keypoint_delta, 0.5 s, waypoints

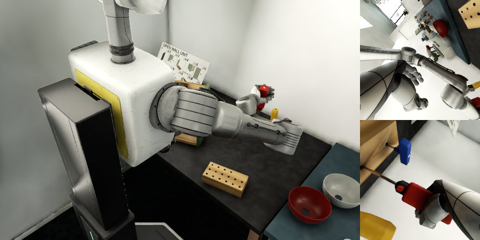R 456 755 1178, 95 17 26, -26 -4 96, 0, tips 18 43 128, 24 58 132, 6 50 130, -12 57 129. L 143 684 900, 74 -13 66, -64 15 75, 44, tips 14 -21 134, 25 -81 136, 6 -81 135, -11 -82 131. Base. Camera 1736, 0 61 79, 100 0 0

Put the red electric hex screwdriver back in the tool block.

R499503500502494500502494500t501517494i498489496m500500499r501497500 L501501501496500504502499497t500500499i500500500m500500500r500499500 B500500500
